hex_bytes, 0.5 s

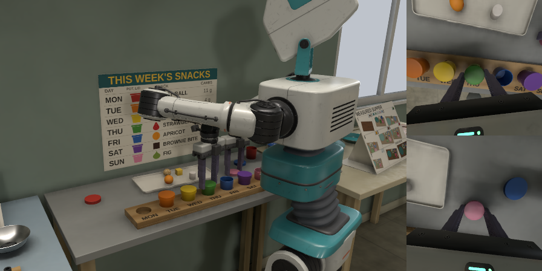R 148 619 1469, -1 100 0, 83 0 55, 58. L 31 568 1229, 0 100 0, 66 0 75, 58. Base. Camera 633, 1 30 95, 100 -2 0

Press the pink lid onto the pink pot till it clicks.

8008008008008008009FC80080080080080080061E800800800
